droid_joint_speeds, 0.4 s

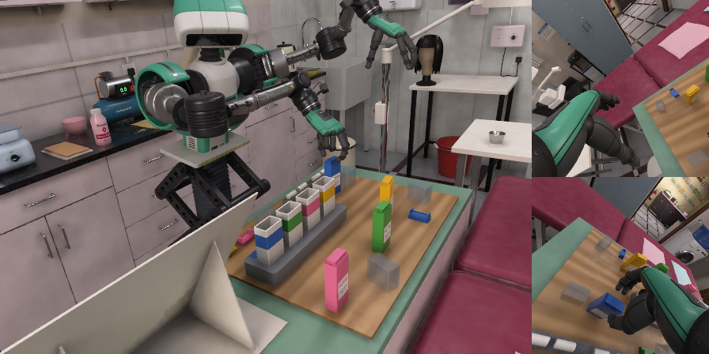R joints 99 23 -90 111 53 -93 95, 483 22 132, 0 1 -100, 99 -13 0, 44, tips 15 17 124, 24 77 125, 6 76 125, -10 40 66, -22 39 59. L joints 116 42 -73 90 75 -92 45, 584 168 365, 1 -1 -100, -100 0 -1, 96, tips 15 12 123, 21 -106 124, 4 -106 125, -13 -107 122, -28 -104 102. Torso joints 211. Base. Camera 997 -918 546, -58 71 -40, 79 60 -9

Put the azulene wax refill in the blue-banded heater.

[-0.07, 0.00, -0.06, 0.00, -0.09, 0.05, 0.03, 0.63, 0.000, 0.012, 0.000, 0.001, -0.015, 0.000, 0.000, -0.012, 0.000, 0.000, 0.000, 0.000, 0.000, 0.000, 0.000, 0.00, 0.00, 0.00, 0.00, 0.00, 0.00, 0.00, 0.00, 0.000, 0.000, 0.000, 0.000, 0.000, 0.000, 0.000, 0.000, 0.000, 0.000, 0.000, 0.000, 0.000, 0.000, 0.000, 0.000, 0.000, 0.000, 0.000]
